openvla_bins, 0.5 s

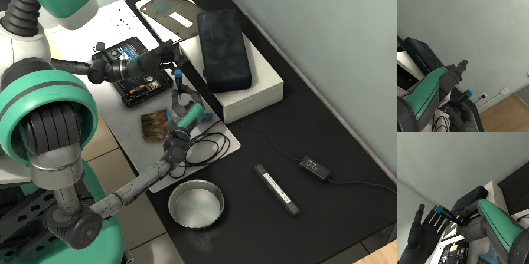R -51 -115 1663, -39 -71 58, 92 -35 18, 8, tips 15 34 124, 24 57 126, 7 57 125, -10 43 56, -22 42 51. L -69 -167 1621, 79 44 -42, -60 69 -40, 0, tips 64 -96 80, 23 -81 105, 5 -84 112, -13 -78 106, -32 -69 91. Camera 1412, -6 -60 -79

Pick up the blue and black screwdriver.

128 128 128 128 128 128 0 128 128 128 128 128 128 128 128 128 128 128 128 128 128 128 162 150 104 123 124 131 0 129 129 128 128 128 128 128 128 128 128 128 128 128 128 128
